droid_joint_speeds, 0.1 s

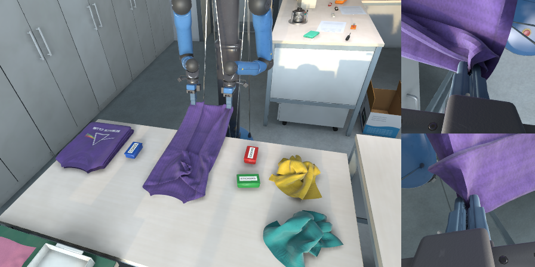R joints -28 -20 132 -5 -102 -63, 312 -112 870, 17 0 -98, 98 0 17, 6. L joints -30 -20 131 -5 -103 -61, 310 106 870, 17 0 -98, -98 0 -17, 4. Torso joints 697. Base. Camera 1554 417 1713, -72 -29 -63, -31 95 -8

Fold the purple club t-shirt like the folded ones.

[-0.23, -0.23, 0.16, -0.06, 0.09, 0.22, 0.94, -0.25, -0.22, 0.16, -0.07, 0.07, 0.25, 0.94, 0.000, 0.000, 0.000, 0.00]
